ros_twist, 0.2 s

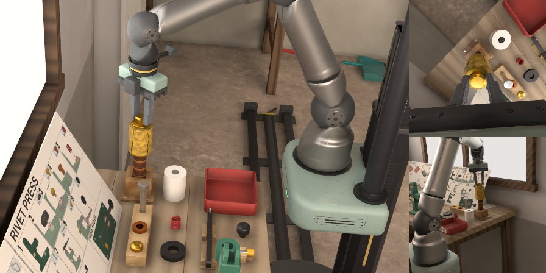R 530 197 221, 0 0 -100, -79 61 0, 29. Camera 417 1569 1064, -2 -84 -54, -100 -2 8

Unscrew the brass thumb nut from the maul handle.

twist: {linear: {x: 0.000, y: 0.000, z: 0.000}, angular: {x: 0.00, y: 0.00, z: 1.98}}
gripper: {position: 0.000}
